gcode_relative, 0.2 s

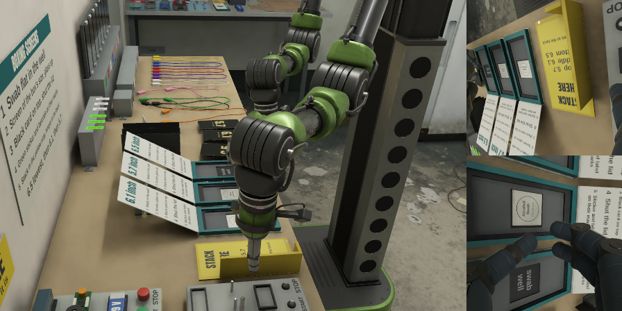R 401 246 878, 54 34 -77, 79 11 60, 13, tips 0 -15 145, 12 14 146, -12 14 146. L 416 585 942, -24 -60 -77, 29 71 -64, 126, tips 0 75 145, 12 -74 147, -12 -74 147. Base. Camera 590 1213 1463, -15 -85 -50, -99 15 5

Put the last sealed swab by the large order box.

T1 G91 G1 X6.4 Y-34.9 Z4.8 A0.4 B-8.1 C11.7 S12.8
